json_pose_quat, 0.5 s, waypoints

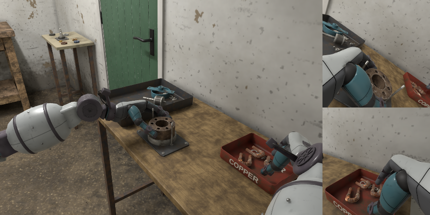R 798 -262 55, 14 53 -84, 95 17 26, 38, tips 19 15 153, 22 91 155, 8 54 93. L 650 84 57, 39 -81 -42, -90 -44 1, 86, tips 18 -6 153, 29 -112 155, 5 -113 154. Camera 194 -507 532, 54 69 -48, 79 -61 1
{"right": {"position": [0.798, -0.262, 0.055], "rotation": [0.112, -0.589, -0.757, -0.261], "gripper": 0.038, "thumb": [0.019, 0.015, 0.153], "index": [0.022, 0.091, 0.155], "middle": [0.008, 0.054, 0.093]}, "left": {"position": [0.650, 0.084, 0.057], "rotation": [0.288, 0.718, -0.444, 0.453], "gripper": 0.086, "thumb": [0.018, -0.006, 0.153], "index": [0.029, -0.112, 0.155], "middle": [0.005, -0.113, 0.154]}}

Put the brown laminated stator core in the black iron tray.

{"right": {"position": [0.731, -0.253, 0.150], "rotation": [0.115, -0.588, -0.757, -0.261], "gripper": 0.044, "thumb": [0.021, 0.014, 0.153], "index": [0.022, 0.101, 0.155], "middle": [0.008, 0.055, 0.092]}, "left": {"position": [0.651, 0.087, 0.141], "rotation": [0.285, 0.719, -0.441, 0.455], "gripper": 0.071, "thumb": [0.024, -0.055, 0.145], "index": [0.029, -0.082, 0.153], "middle": [0.006, -0.095, 0.153]}}
